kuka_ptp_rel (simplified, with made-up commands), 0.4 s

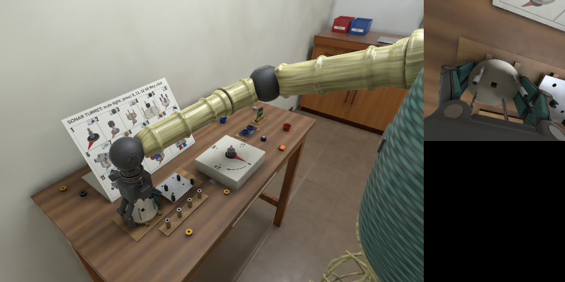R joints 67 9 88 83 68 83 76, 696 185 17, 0 0 -100, 0 -100 0, 90. Torso joints 839. Base. Camera 221 436 648, 50 -63 -59, -79 -62 0

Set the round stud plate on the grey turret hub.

PTP_REL {A1 2.64, A2 3.64, A3 2.35, A4 6.52, A5 2.28, A6 3.78, A7 1.59}
GRIP(80.1)
